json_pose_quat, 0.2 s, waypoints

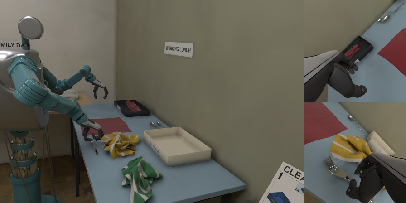R 370 -323 26, 0 0 -100, 100 -1 0, 8, tips 17 30 106, 18 64 108, 6 43 74. L 505 231 134, 0 0 -100, -100 0 0, 46, tips 15 -16 124, 21 -78 126, 4 -77 125. Base. Camera 197 -1504 551, 38 89 -24, 93 -37 5
{"right": {"position": [0.370, -0.323, 0.026], "rotation": [0.000, 0.709, 0.705, -0.001], "gripper": 0.008, "thumb": [0.017, 0.030, 0.106], "index": [0.018, 0.064, 0.108], "middle": [0.006, 0.043, 0.074]}, "left": {"position": [0.505, 0.231, 0.134], "rotation": [0.002, -0.708, 0.706, 0.000], "gripper": 0.046, "thumb": [0.015, -0.016, 0.124], "index": [0.021, -0.078, 0.126], "middle": [0.004, -0.077, 0.125]}, "base": [0.000, 0.000, 0.000]}

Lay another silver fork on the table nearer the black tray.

{"right": {"position": [0.370, -0.326, 0.004], "gripper": 0.007, "index": [0.017, 0.063, 0.108], "middle": [0.006, 0.044, 0.074]}, "left": {"position": [0.505, 0.230, 0.133], "rotation": [0.000, -0.708, 0.706, -0.001], "gripper": 0.047, "index": [0.021, -0.078, 0.125]}}
